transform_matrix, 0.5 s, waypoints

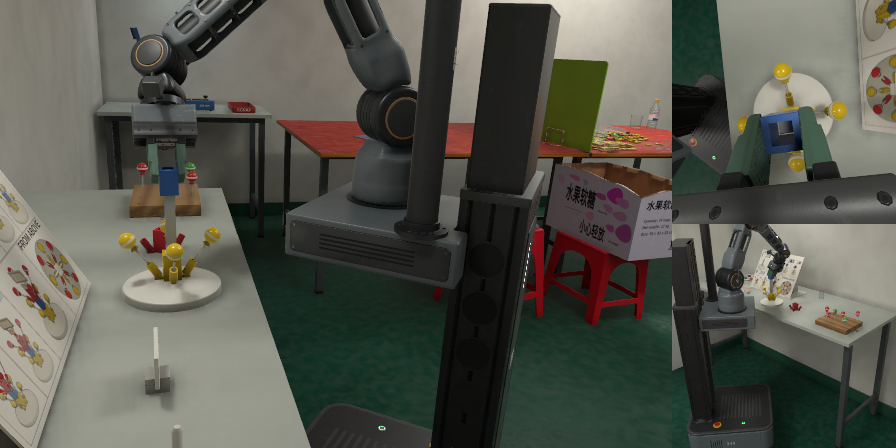R 299 358 199, -38 39 -84, 72 70 0, 28. Base. Camera -281 1031 394, 38 -88 -30, -91 -41 5
matrix: -0.588 0.716 -0.376 0.299 0.601 0.698 0.390 0.358 0.541 0.003 -0.841 0.199; gripper: 0.028
base: 0.000 0.000 0.000

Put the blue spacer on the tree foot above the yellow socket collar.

matrix: -0.588 0.717 -0.375 0.299 0.601 0.697 0.390 0.359 0.541 0.004 -0.841 0.158; gripper: 0.023
